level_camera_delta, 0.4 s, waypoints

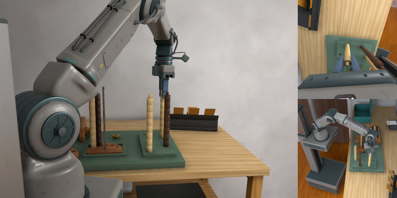R 61 206 1037, 0 100 1, 30 1 -95, 21. Base. Camera 431, 0 21 98, 100 -1 0

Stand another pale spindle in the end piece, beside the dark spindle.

R482454494500500500480 B500500500
